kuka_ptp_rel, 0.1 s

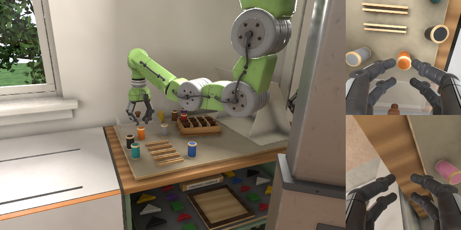R joints -9 37 32 30 158 101 54, 708 -53 81, 22 20 -96, -27 95 14, 24, tips 18 -20 147, 18 20 147, -18 20 147, -18 -20 147. L joints 62 7 62 42 123 145 10, 310 631 104, 0 0 -100, -65 76 -1, 24, tips 19 20 147, 18 -20 147, -18 -20 147, -18 20 147. Torso joints 667. Base. Camera -588 233 494, 90 26 -35, 28 -96 1

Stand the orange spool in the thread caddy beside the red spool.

R: GRIP(23.4)
L: PTP_REL {A1 0.07, A2 -0.19, A3 -0.33, A4 0.35, A5 0.28, A6 -0.35, A7 0.21}
L: GRIP(25.2)
L: SET_thumb({thumb_x 0.0, thumb_y 1.0, thumb_z 0.0})
L: SET_index({index_x 0.0, index_y -0.9, index_z -0.5})
L: SET_middle({middle_x 0.0, middle_y -1.3, middle_z 0.1})
L: SET_ring({ring_x 0.0, ring_y 1.6, ring_z 0.0})
